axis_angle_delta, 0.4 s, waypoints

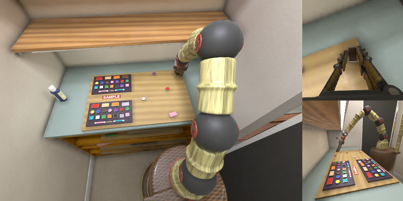R 700 -239 40, 42 -23 -88, -49 -87 0, 28. Camera 46 170 780, 52 -15 -84, -28 -96 0

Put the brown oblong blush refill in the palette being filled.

position: 0.0 0.1 0.0; gripper: 2.2
